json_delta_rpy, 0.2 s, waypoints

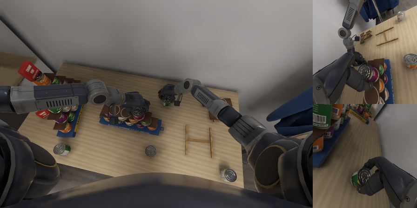R 516 -63 48, 0 0 -100, 47 89 0, 52, tips 15 11 124, 24 78 125, 6 78 125, -10 40 66, -22 39 59. L 366 88 201, 0 0 -100, -31 95 0, 60, tips 15 -9 125, 24 -83 125, 6 -84 125, -10 -42 56, -22 -41 51. Base. Head 0 63. Camera 97 1 811, 45 0 -89, 0 -100 0

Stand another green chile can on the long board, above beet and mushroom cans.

{"right": {"position": {"x": 0.2, "y": -0.6, "z": 19.2}, "grip": 0.37, "thumb": {"thumb_x": 3.0, "thumb_y": 37.0, "thumb_z": -8.0}, "index": {"index_x": -1.0, "index_y": -14.0, "index_z": -2.0}, "middle": {"middle_x": 0.0, "middle_y": -14.0, "middle_z": -4.0}, "ring": {"ring_x": 0.0, "ring_y": 0.0, "ring_z": -2.7}, "little": {"little_x": 1.0, "little_y": 1.0, "little_z": -3.0}}, "left": {"position": {"x": 0.3, "y": 0.5, "z": 17.4}, "grip": 0.72, "thumb": {"thumb_x": 0.1, "thumb_y": 5.1, "thumb_z": -0.1}, "index": {"index_x": 0.0, "index_y": -5.1, "index_z": 0.0}, "middle": {"middle_x": 0.0, "middle_y": -4.8, "middle_z": 0.0}, "ring": {"ring_x": 0.0, "ring_y": 2.0, "ring_z": 6.0}, "little": {"little_x": 1.0, "little_y": 2.0, "little_z": 5.0}}}
